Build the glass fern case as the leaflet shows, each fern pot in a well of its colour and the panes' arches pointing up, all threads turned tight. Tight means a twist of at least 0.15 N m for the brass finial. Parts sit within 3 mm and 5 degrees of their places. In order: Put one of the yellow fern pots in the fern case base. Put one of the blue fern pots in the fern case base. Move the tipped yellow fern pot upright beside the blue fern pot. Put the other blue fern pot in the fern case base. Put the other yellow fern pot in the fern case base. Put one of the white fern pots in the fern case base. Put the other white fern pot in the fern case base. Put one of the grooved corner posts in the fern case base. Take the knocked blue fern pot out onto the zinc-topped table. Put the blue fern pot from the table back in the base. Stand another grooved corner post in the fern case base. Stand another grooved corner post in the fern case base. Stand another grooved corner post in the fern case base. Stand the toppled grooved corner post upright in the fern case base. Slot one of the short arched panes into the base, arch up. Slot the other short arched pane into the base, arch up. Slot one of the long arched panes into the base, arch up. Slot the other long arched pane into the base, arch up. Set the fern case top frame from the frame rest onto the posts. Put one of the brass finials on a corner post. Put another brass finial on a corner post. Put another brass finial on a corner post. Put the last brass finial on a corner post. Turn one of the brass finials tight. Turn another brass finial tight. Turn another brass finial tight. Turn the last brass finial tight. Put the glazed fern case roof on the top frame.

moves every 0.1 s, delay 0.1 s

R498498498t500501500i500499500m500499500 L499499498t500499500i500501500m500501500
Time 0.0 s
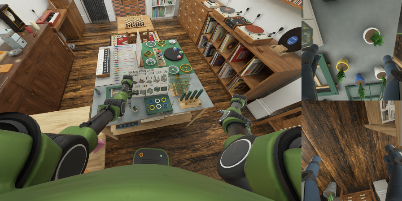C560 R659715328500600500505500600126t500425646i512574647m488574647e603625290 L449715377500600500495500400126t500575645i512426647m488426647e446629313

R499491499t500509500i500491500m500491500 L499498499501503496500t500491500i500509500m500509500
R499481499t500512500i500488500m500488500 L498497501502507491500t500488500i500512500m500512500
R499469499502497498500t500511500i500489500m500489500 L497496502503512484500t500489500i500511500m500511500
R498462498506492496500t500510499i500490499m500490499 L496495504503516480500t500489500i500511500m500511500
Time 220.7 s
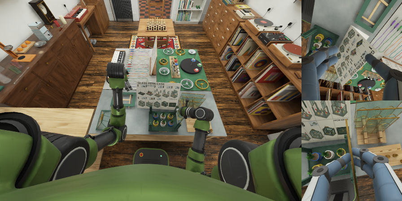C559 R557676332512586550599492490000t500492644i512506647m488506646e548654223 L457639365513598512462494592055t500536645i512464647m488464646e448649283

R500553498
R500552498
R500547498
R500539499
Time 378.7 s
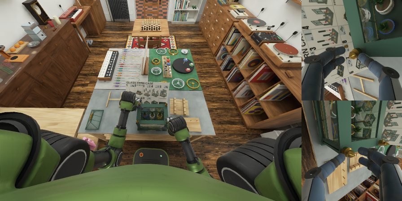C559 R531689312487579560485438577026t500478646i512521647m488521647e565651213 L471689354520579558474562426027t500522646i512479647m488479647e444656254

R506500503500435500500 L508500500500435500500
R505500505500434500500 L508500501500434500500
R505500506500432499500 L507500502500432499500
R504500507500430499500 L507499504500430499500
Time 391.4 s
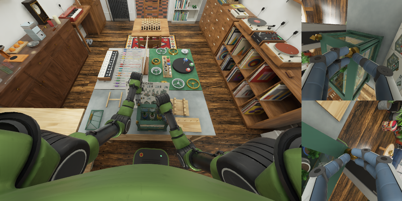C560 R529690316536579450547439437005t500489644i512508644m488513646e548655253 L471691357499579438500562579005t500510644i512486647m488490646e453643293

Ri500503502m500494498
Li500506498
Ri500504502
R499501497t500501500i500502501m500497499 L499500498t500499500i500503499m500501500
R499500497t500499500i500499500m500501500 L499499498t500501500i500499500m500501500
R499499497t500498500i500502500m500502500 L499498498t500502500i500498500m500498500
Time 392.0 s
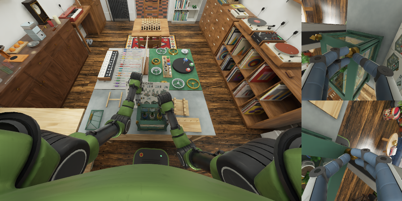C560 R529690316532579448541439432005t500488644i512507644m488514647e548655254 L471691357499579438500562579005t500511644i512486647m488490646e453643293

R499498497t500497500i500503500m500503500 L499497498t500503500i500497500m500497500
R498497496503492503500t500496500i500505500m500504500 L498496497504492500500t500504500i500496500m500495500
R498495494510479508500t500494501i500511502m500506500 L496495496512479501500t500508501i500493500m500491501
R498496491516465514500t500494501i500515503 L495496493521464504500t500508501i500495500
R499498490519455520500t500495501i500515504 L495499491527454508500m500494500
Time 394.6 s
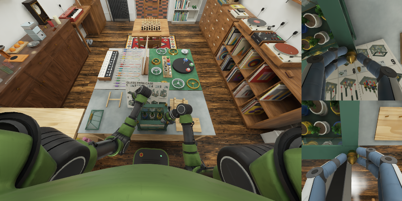C559 R530694314500600500600500507018t500482646i512517647m488517647e554655231 L471694355500600500410500543018t500518646i512483647m488483646e453653270

R502501499t500499500i500495500m500495500 L501501498t500500499i500506500m500505500
Rt500505498i500498499m500497499 Lt500493498i500503499m500503499
Rt500514495i500493497m500492497 L501501498t500483494i500508496m500508496
R501500499500505500500t500522490i500488494m500487494 L501500499500505500500t500475489i500513493m500513494
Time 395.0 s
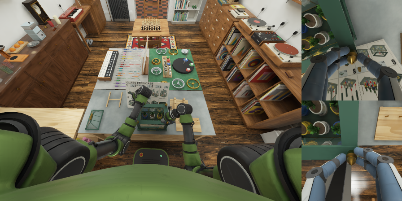C559 R531694314500600499600501507015t500481646i512513647m488513647e554655231 L471694355500600500410500543015t500519646i512487647m488487647e453653269

R501500499500512499500t500524489i500486494m500486493 L501500499500512500500t500475488i500515493m500514494
R502500499501523499500m500485493 L502499498500522500500m500514494
R502499499501531500500 L502499497500531500500
R502499498501537500500m500484493 L502499497500537500500
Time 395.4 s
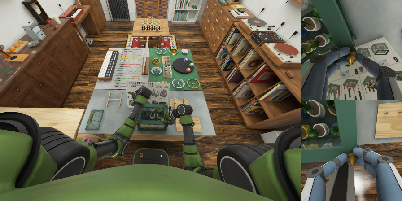C559 R531694314500600499600500497011t500484645i512511645m488513646e555655229 L472694355500600500415500553011t500515645i512488646m488488646e453653268

R502499498500539500500 L501499497500539500500
R502499498501540500500 L501499497500540500500
R501499498501540500500 L501498497501540500500
R501499498501540500500 L501498497501540500500
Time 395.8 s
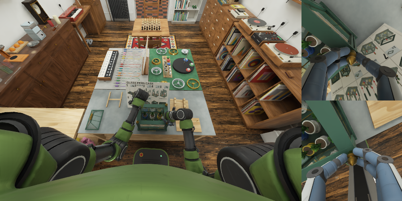C559 R531694314500600499590500456011t500484645i512511645m488513646e556654221 L472694355500600499444501583011t500516645i512488646m488488646e450655262

R501499498501538500500 L501498497501538500500
R501499498501527500500 L501498497501527500500
R501499497501515500500
hold
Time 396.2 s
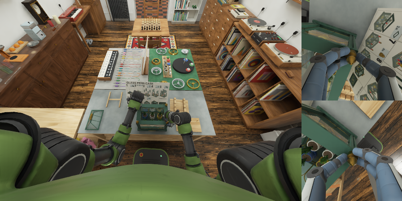C560 R531694314500600500564500423011t500484644i512510645m488514646e558652216 L472694355499600500482500598011t500516645i512488646m488488646e447655257

R500499497i500490495m500482492 L501498497500502499500
hold
hold
hold
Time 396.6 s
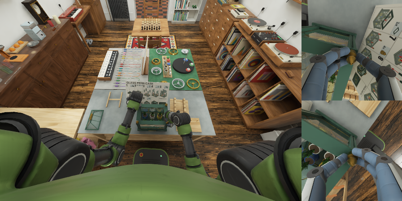C560 R531694314500600500561500421011t500484644i512509645m488514646e559652215 L471694354500600500486500599011t500516645i512488646m488488646e446655256

Rt500511496i500495498m500490497 Lt500488495i500508497m500507497
R499498497t500499500i500499500m500499500 L500498498t500499500i500501500m500501500
R499498498t500498500i500501500m500501500 L500497498t500501500i500499500m500498500
R498498499t500498500i500503500m500503500 L500497499t500502500i500497500m500497500
R498497499t500498500i500504500m500504500 L500497500t500503500i500496500m500496500
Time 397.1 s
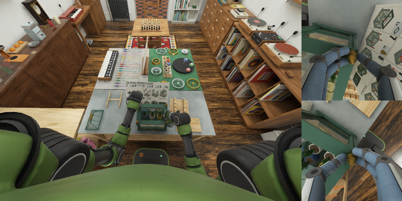C559 R531694314500600500561500420015t500481645i512510646m488516647e558652216 L471694355500600500487500599015t500519646i512487646m488487646e446655257

R498497499500497500500t500498500i500504500 L500497501500497500500t500503499i500493500m500494500
R498498499500481500500 L499498500500481500500t500503499m500494500
R499499500500462500500i500501499 L499499500500462500500
R499500500500447500500t500501499 L499500499500447500500t500501500
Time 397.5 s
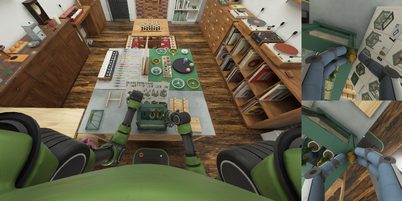C559 R531693314500600500568500427021t500479645i512515646m488519647e558652218 L471694355500600499477501597024t500522645i512480646m488481646e447655259

R499499500500444500500 L500499500500444501500
R499499500500459501500t500501500 L500499500501459501500m500499500
Lt500499500
R500499499500492501500i500499500 Lm500500501
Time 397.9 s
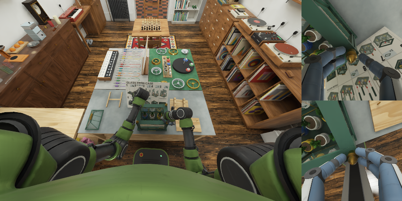C559 R530693314500600500597500475020t500480644i512515645m488519647e555654224 L471694355500600500429500570026t500523645i512479646m488479646e450654264

Rt500499500i500504501m500501500
Ri500505501 L499499498
Rt500498500i500505501m500502500
Ri500503501
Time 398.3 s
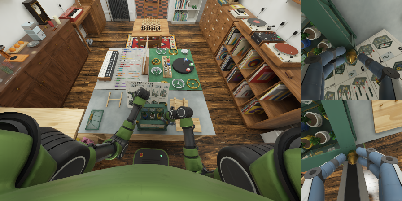C559 R530693314499600500598501478023t500479645i512518646m488520647e555655226 L471693355500600500427500568026t500522645i512479646m488479647e451654265

Rt500503501i500497501m500495500 Lt500497500i500504500m500505500
R500500499m500495500 L500499499499499500500t500496500i500505500
R500500498499501499500i500495500m500495500 Lt500496500m500506499
Rt500505500i500495500m500495500 L500500498t500496500i500505500m500506499
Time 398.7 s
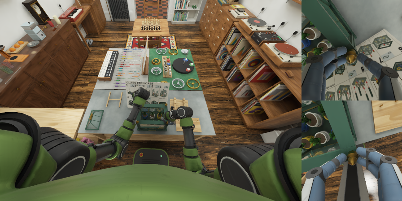C559 R530693314499600500598501478020t500481645i512518647m488518647e554655226 L471694355500600500427500568021t500520645i512482646m488482647e451654265

R501500498t500501500i500495500m500494500 Lt500498500i500505500m500505500
R501501498500500500500i500495500m500499500 L501501498t500501500i500505500m500499500
Rt500506498i500497499m500496498 Lt500496499i500502499m500503499
R501501498t500516494i500493497m500490496 Lt500487495i500508496m500509496
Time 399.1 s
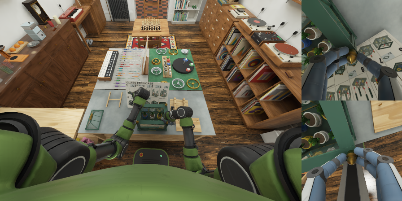C559 R531694314500600499597500477016t500481646i512513647m488515647e555655226 L471694355500600499426500567016t500519646i512486647m488485647e451654266

Rt500523489i500487494m500485493 Lt500483493i500510495m500512495
Rt500524488i500486493m500484493 L501500498t500486495i500508497m500509497
Rm500484493 L501500498t500485494i500509497m500510496
hold
L501499498500501500500t500483493i500511496m500512495
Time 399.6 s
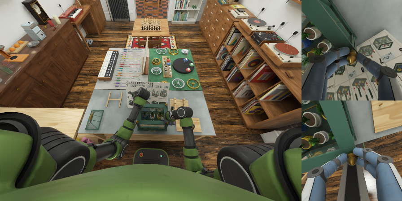C559 R531694314500600499597500477012t500484645i512511646m488513646e555654225 L472694355500600499426500567013t500517645i512487646m488487646e451654265

R502499498500505500500 L501499498500506500500t500481492i500512495m500514495
R501499498500511500500 L501499498500512500500t500479490i500514494m500515494
R501499498501519500500 L501499498500520500500
R501499498501525500500 L501499498500526500500
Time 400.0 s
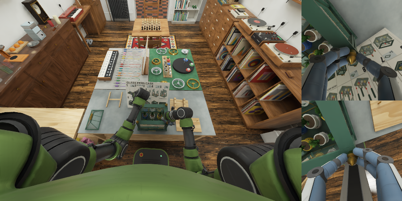C559 R531694314500600499596499471011t500484645i512511645m488513646e555654225 L472694355500600499431501573012t500516645i512487646m488487646e451654264

R502499498501529500500 L501500497500529500500
R502499498501529500500 L500499497501529500500
R502499498501521500500 L500499497501521500500
R501499497500512500500
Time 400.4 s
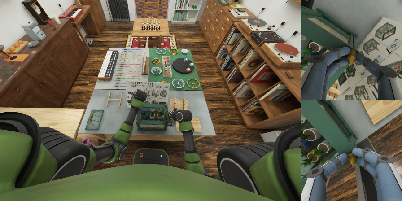C559 R531694314500600499582500443010t500484644i512510645m488514646e556653220 L472694355500600499457501590011t500516644i512487646m488489645e449655260

hold
L500498497500502500500m500512495
hold
Rt500521490i500489495m500483493
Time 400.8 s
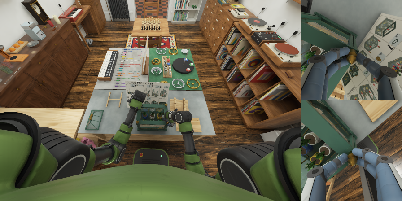C560 R531694314500600499579500438010t500484644i512510645m488514646e557653218 L472694355500600499463501593011t500516644i512487646m488490645e448655259

hold
L499498497501503500500
L499498497501508500500
L499498497500516500500
L499498497500525501500
